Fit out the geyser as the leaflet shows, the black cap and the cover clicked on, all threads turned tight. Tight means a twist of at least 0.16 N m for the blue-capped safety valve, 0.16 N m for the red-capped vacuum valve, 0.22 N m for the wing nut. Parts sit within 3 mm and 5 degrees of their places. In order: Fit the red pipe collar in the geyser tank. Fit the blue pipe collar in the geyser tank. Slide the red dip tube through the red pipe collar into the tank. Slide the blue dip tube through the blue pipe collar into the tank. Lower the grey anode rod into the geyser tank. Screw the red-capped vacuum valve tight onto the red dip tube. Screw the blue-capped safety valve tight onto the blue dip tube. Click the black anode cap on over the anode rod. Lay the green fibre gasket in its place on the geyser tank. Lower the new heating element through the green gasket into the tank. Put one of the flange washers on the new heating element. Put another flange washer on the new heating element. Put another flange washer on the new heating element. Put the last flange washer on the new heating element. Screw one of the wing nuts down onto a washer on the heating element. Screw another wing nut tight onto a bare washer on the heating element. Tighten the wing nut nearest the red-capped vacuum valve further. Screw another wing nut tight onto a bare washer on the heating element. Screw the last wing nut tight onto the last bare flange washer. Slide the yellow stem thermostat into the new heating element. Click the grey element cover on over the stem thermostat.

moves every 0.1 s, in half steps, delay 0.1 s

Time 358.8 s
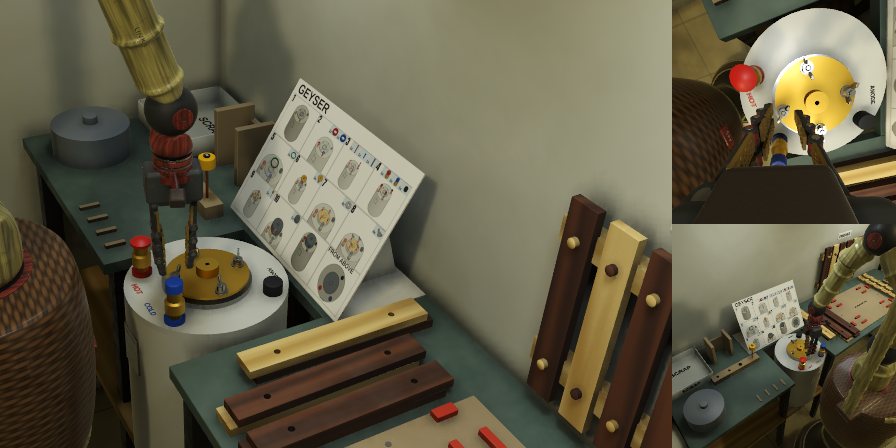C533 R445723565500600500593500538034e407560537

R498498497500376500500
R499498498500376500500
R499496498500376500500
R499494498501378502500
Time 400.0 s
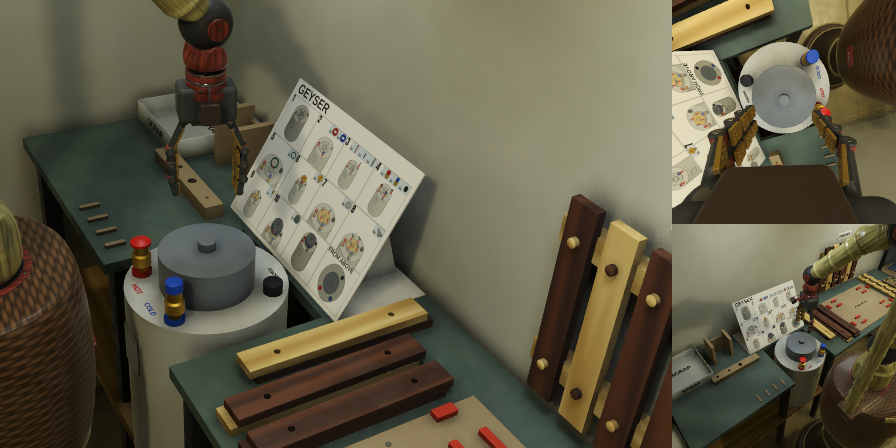C533 R458689572500600499404500473090e394549527

hold
hold
hold
hold
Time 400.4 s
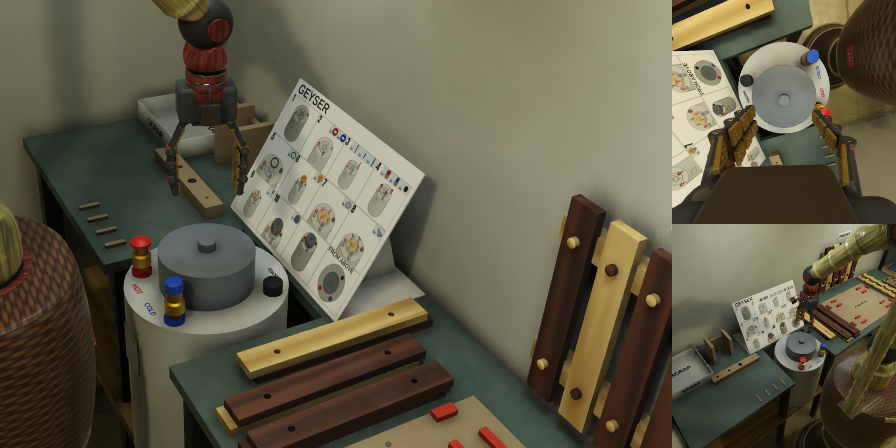C533 R458689572500600499404500473090e394549527

done
